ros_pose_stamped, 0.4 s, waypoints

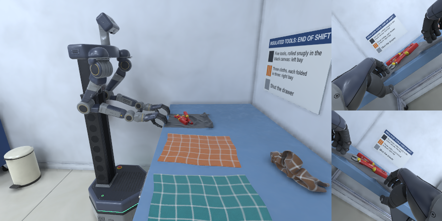R 417 -89 825, 68 7 -73, 72 7 69, 34, tips 15 23 124, 21 71 125, 4 72 125, -13 72 122, -28 74 109. L 416 101 824, 69 -7 -72, -72 7 -69, 33, tips 15 -23 124, 21 -71 126, 4 -71 125, -13 -72 122, -27 -74 109. Base. Camera 587 -1226 1282, -12 95 -30, 99 12 -4
right_pose: {position: {x: 0.4167, y: -0.0893, z: 0.8254}, orientation: {x: 0.622, y: 0.690, z: 0.276, w: 0.247}}
right_gripper: {position: 0.0340}
right_thumb: {thumb_x: 0.0147, thumb_y: 0.0226, thumb_z: 0.1241}
right_index: {index_x: 0.0211, index_y: 0.0713, index_z: 0.1252}
right_middle: {middle_x: 0.0040, middle_y: 0.0718, middle_z: 0.1251}
right_ring: {ring_x: -0.0126, ring_y: 0.0719, ring_z: 0.1219}
right_little: {little_x: -0.0280, little_y: 0.0738, little_z: 0.1094}
left_pose: {position: {x: 0.4158, y: 0.1005, z: 0.8244}, orientation: {x: -0.624, y: 0.687, z: -0.275, w: 0.250}}
left_gripper: {position: 0.0335}
left_thumb: {thumb_x: 0.0146, thumb_y: -0.0227, thumb_z: 0.1244}
left_index: {index_x: 0.0213, index_y: -0.0715, index_z: 0.1257}
left_middle: {middle_x: 0.0041, middle_y: -0.0710, middle_z: 0.1254}
left_ring: {ring_x: -0.0126, ring_y: -0.0717, ring_z: 0.1219}
left_little: {little_x: -0.0270, little_y: -0.0738, little_z: 0.1093}
base: {forward: 0.0000, left: 0.0000, turn_left: 0.000}

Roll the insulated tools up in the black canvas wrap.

right_pose: {position: {x: 0.4245, y: -0.0893, z: 0.8257}, orientation: {x: 0.635, y: 0.702, z: 0.241, w: 0.213}}
right_gripper: {position: 0.0441}
right_thumb: {thumb_x: 0.0146, thumb_y: 0.0164, thumb_z: 0.1241}
right_index: {index_x: 0.0211, index_y: 0.0766, index_z: 0.1252}
right_middle: {middle_x: 0.0040, middle_y: 0.0767, middle_z: 0.1251}
right_ring: {ring_x: -0.0126, ring_y: 0.0772, ring_z: 0.1220}
right_little: {little_x: -0.0278, little_y: 0.0788, little_z: 0.1095}
left_pose: {position: {x: 0.4217, y: 0.1002, z: 0.8250}, orientation: {x: -0.637, y: 0.698, z: -0.245, w: 0.216}}
left_gripper: {position: 0.0419}
left_thumb: {thumb_x: 0.0146, thumb_y: -0.0180, thumb_z: 0.1244}
left_index: {index_x: 0.0214, index_y: -0.0761, index_z: 0.1257}
left_middle: {middle_x: 0.0038, middle_y: -0.0757, middle_z: 0.1255}
left_ring: {ring_x: -0.0126, ring_y: -0.0762, ring_z: 0.1219}
left_little: {little_x: -0.0272, little_y: -0.0784, little_z: 0.1093}
base: {forward: 0.0001, left: 0.0000, turn_left: 0.000}
